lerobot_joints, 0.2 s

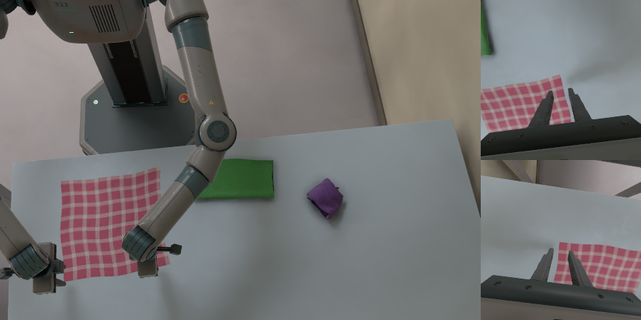R joints 85 13 -104 48 -84 76 -57, 785 -136 882, 0 0 -100, -100 -5 0, 37. L joints 76 16 -80 59 75 -88 -45, 758 131 881, 0 0 -100, 100 6 0, 38. Torso joints 748. Base. Camera 1015 320 2430, -34 5 -94, 6 100 3
{"right_j1.pos": 85.5, "right_j2.pos": 12.6, "right_j3.pos": -103.5, "right_j4.pos": 48.4, "right_j5.pos": -83.6, "right_j6.pos": 75.8, "right_j7.pos": -57.0, "right_grip.pos": 29, "left_j1.pos": 75.7, "left_j2.pos": 16.3, "left_j3.pos": -80.0, "left_j4.pos": 58.8, "left_j5.pos": 74.7, "left_j6.pos": -87.7, "left_j7.pos": -45.1, "left_grip.pos": 30, "t1.pos": 747.6, "forward.pos": 0.0, "left.pos": 0.0, "turn_left.pos": 0.0}

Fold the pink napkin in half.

{"right_j1.pos": 85.0, "right_j2.pos": 12.2, "right_j3.pos": -103.6, "right_j4.pos": 47.9, "right_j5.pos": -83.8, "right_j6.pos": 75.4, "right_j7.pos": -57.1, "right_grip.pos": 29, "left_j1.pos": 75.5, "left_j2.pos": 16.3, "left_j3.pos": -80.2, "left_j4.pos": 58.4, "left_j5.pos": 74.7, "left_j6.pos": -87.3, "left_j7.pos": -45.1, "left_grip.pos": 30, "t1.pos": 747.4, "forward.pos": 0.1, "left.pos": 0.0, "turn_left.pos": 0.0}
